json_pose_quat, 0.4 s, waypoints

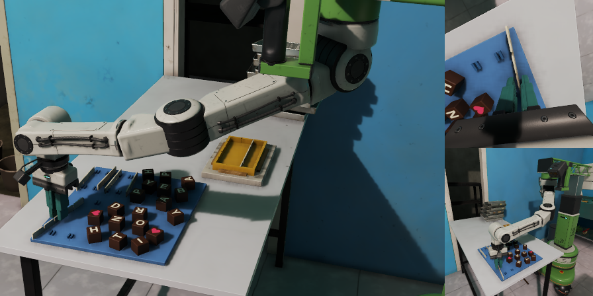R 923 184 32, 0 0 -100, 98 -21 0, 13. Base. Camera 289 1256 811, 20 -87 -45, -97 -24 4
{"arm": {"position": [0.923, 0.184, 0.032], "rotation": [0.002, -0.777, -0.630, 0.001], "gripper": 0.013}, "base": [0.000, 0.000, 0.000]}

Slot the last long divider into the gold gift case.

{"arm": {"position": [0.924, 0.184, 0.030], "rotation": [-0.002, -0.777, -0.630, 0.002], "gripper": 0.000}}
